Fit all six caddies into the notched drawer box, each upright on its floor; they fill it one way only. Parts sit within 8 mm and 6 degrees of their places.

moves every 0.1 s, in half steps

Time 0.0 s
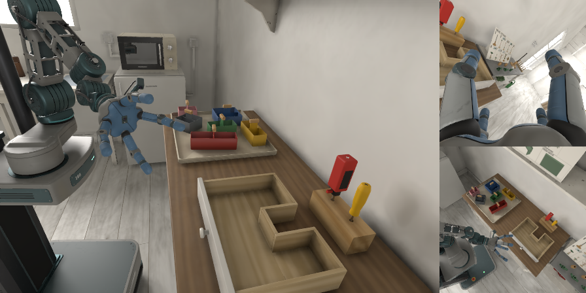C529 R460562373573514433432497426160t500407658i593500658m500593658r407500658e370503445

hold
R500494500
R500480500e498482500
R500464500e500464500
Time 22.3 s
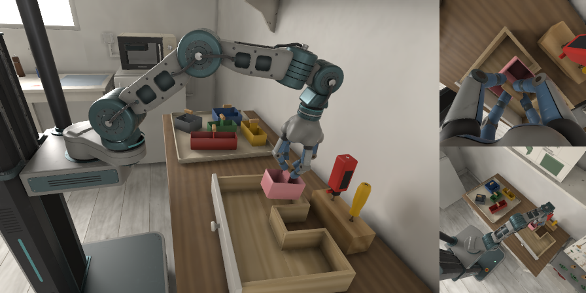C529 R554594397492600503516504401042t500470657i513500652m500532658r485500654e489518395

R496508500499502484500t499533482m497452467
R496510500499502484500t499533482m497452467
R498512502499500486500t499533482m496451467
R498516502501500490500t499533482m496451467
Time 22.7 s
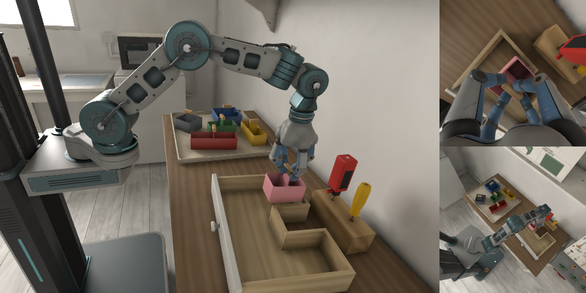C529 R554597397503600502515502401042t500470657i513500653m500532658r485500654e482515393

R500524498t499533482i479501487m496451467r534500471
R502534498500500498500t499533482m496451467
R502538500t499533482i479501488m496451467
R502536498t499533482i479501488m496451467
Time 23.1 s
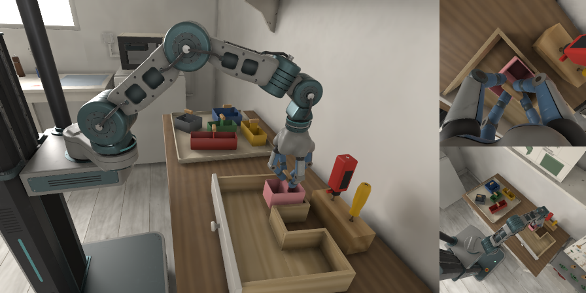C529 R555603397505600503515502401042t500470657i513500653m500532658r485500654e483516393

R505536494t499533482i479501488m496451467
R506534495t499533482i479501488m496451467
R506526497t499533482i479501488m496451467
R502520498t499533482i479501488m496451467
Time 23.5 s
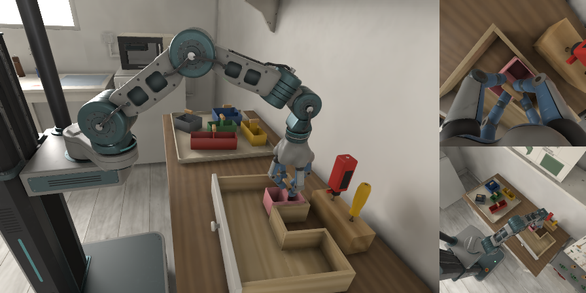C529 R556611396505600503515502401042t500470657i513500653m500532658r485500654e485519393

R500514498t499533482i479501488m496451467
R500512500t499533482i479501488m496451467
R500506500t499533482i479501488m496451467
R500502500t499533482i480501488m496451467
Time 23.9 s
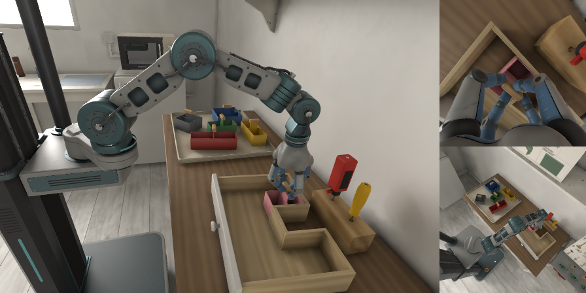C529 R556613396505600503515502401042t500470657i513500653m500532658r485500654e486520392

Rt499533482i480501488m496451466
Rt499533482i480501488m496451466
Rt499533482i480501488m496451466r535501470
Rt499533482i480501488m496451466r535501470
Rt499526488i485501492m497461478r528501479
Rt500509497i495500498m499485495r510500494
Rt500499500i501500500m500501500r499500500
R502500500t500497500i503500500m500503500r497500500
R500498500t500495500i505500500m500505500r496500500
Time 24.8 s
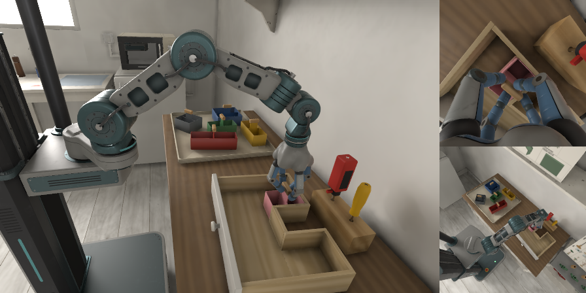C529 R556613396505600503515502401048t500467657i516500654m500535659r482500655e486520392

R500498500t500490500i521500503m500508499r481500502
R500496500m500506499r480500502
Rt500498500i516500503m500501499r485500502
R500498500i508500501
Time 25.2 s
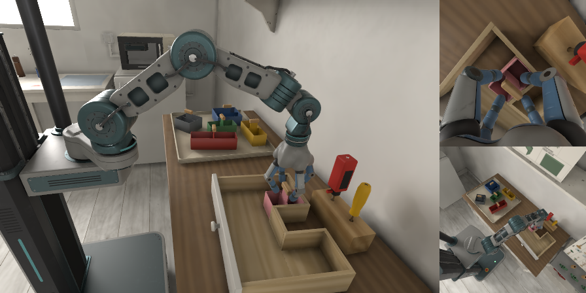C529 R556612396505600503515502401061t500460658i535500657m500540658r464500657e486519392

R500498500t500503500i504500501r498500501
hold
hold
hold
R500484500
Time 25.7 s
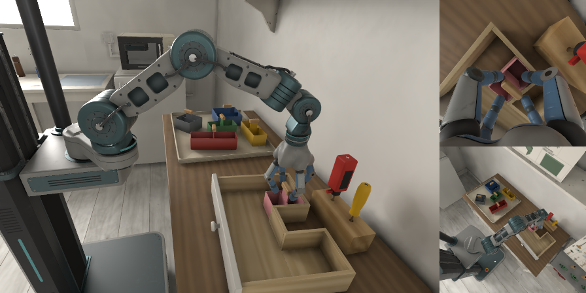C529 R556612396505600503515502401058t500462657i537500657m500539658r462500657e486519393

R498464502
R495442508
R488430519
R476434542498494498500e465468515
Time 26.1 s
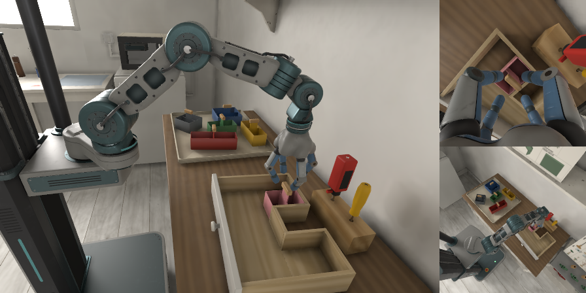C529 R555601397506600503515502401058t500462657i537500657m500539658r462500657e482514393

R462448565496484498500
R453464576496476496500
R455476576497470494500
R458486569495466492500
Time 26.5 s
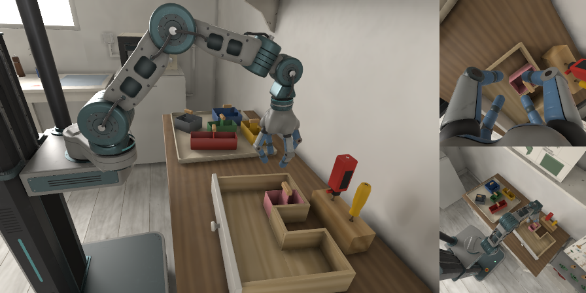C529 R546593412509600501531498405058t500462658i537500657m500539658r462500657e472507399

R461490561495464492500
R463494561497466492500
R465496561497466492500
R462496563499466490500
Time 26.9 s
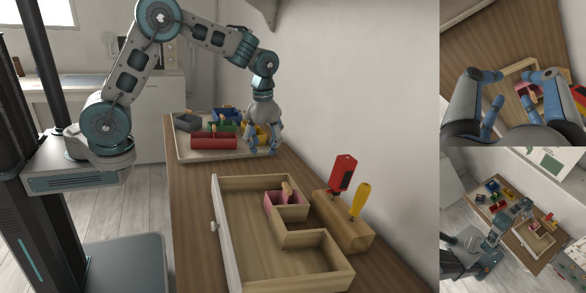C529 R538592425516599501553492416058t500462657i537500657m500539658r462500657e464502402

R460498565499466490500
R461498561499466492500
R465500557499464492500
R470500550501466490500
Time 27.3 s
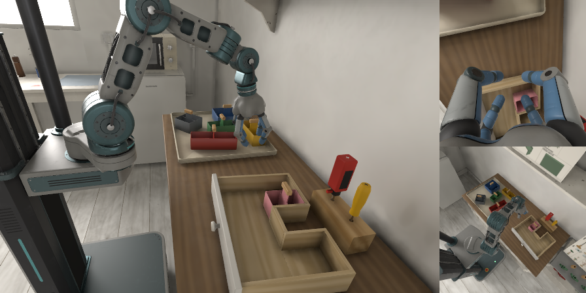C529 R530591438522597505572487432058t500462658i537500657m500539658r462500657e457499404

R472500546501466490500
R472500546503466490500
R472500548503466490500
R470500546503466490500
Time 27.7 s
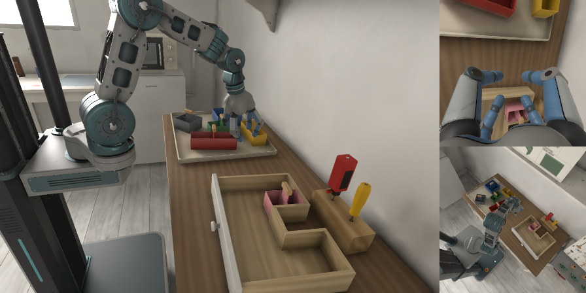C529 R524591448528595513585482451058t500462658i537500657m500539658r462500657e452497404

R472500546503464490500
R472500546505464490500
R472500546505466492500
R472500544505466492500
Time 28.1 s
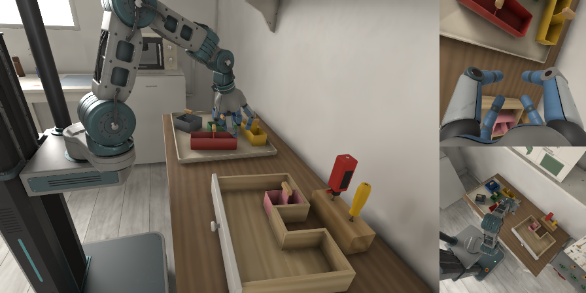C529 R518591457530593522594476474058t500462658i537500657m500539658r462500657e449496404

R472500546507466493500
R472500544507466493500
R472500544507466493500
R472500546509466493500
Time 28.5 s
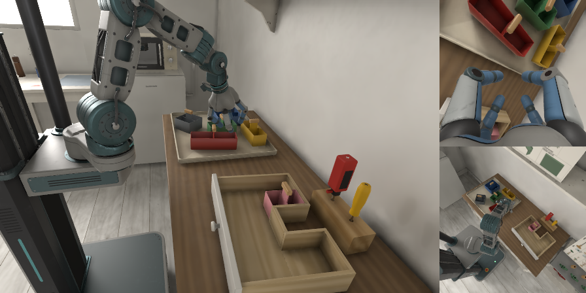C529 R512591467528590533596471497058t500462658i537500657m500539658r462500657e447496404

R474500546509466493500e500508498
R474500544508466495500
R472500544508466495500
R474500548510464495500
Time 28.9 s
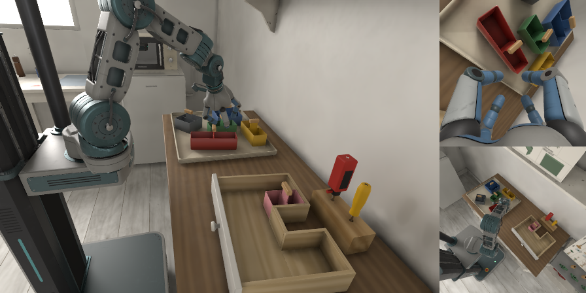C529 R506591477523587545592466518058t500462658i537500657m500539658r462500657e448497405

R474502546510464495500
R474500544510466495500
R474500546510466497500
R474500546510466499500
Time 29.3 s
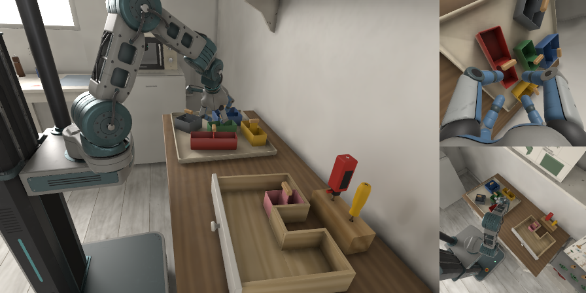C529 R500591487513582555584461538058t500462658i537500657m500539658r462500657e451499407

R474500544510466499500
R474500546510466499500
R474502546512466499500
R476500546512466499500
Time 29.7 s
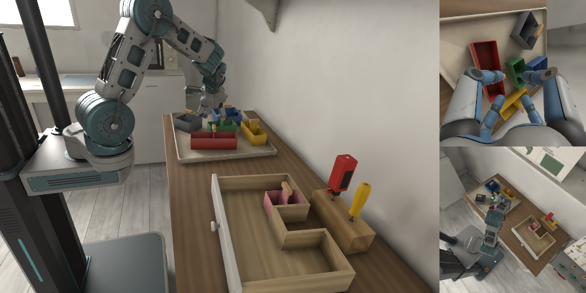C529 R494591497498578563572457555058t500462658i537500657m500539658r462500657e457502412

R476500546512466501500
R474500546510464501500
R474502546510464501500
R474502548512466503500
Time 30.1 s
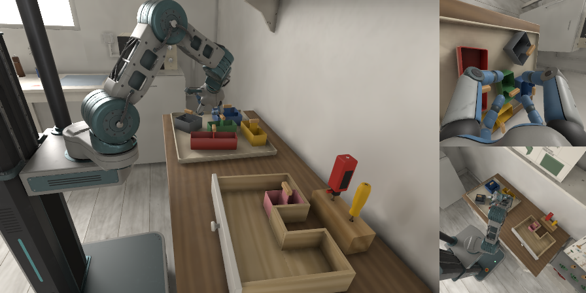C529 R488591507482573566556453568058t500462658i538500657m500539658r462500657e465506418

R474502550512466503500
R469502558510466503500
R464502565510466505500
R462504569510466505500e538546566
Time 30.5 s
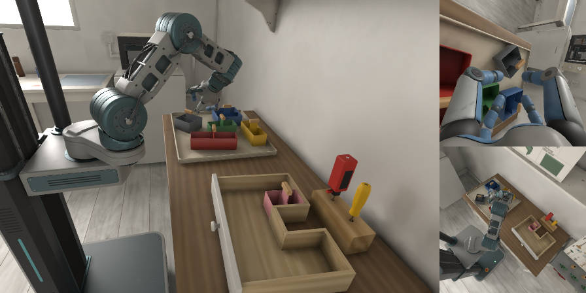C529 R481591518464568564539449577058t500462658i538500657m500539658r462500657e473513429

R464506567510466505500
R464506565509466507500
R464508567509466507500
R462516573509468507500
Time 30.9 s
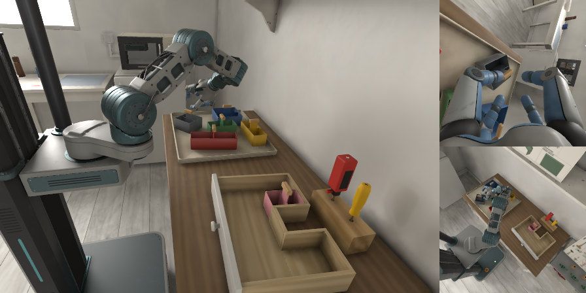C529 R473592532446562556521445581058t500462658i538500657m500539658r462500658e481523445

R458522573507470507500
R465528561506478505500
R474532546504486504500
R486528525504494502500
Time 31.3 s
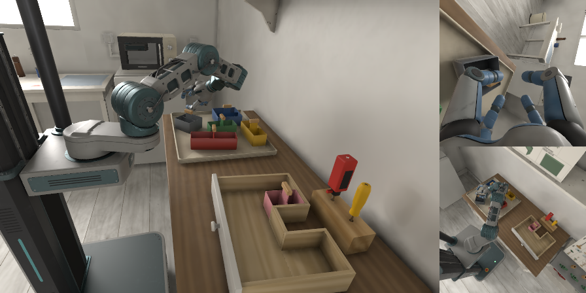C529 R465598545434558548509443581058t500462658i538500657m500539658r462500658e485534462

R493522511
R500514502
R500506500500500500500
hold
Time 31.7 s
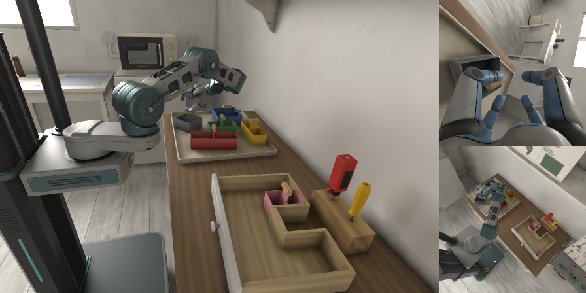C529 R465601546434557548509442581058t500462658i538500657m500539658r462500658e485537464

hold
hold
hold
R500518500t500505500i495500500m500495500r505500500
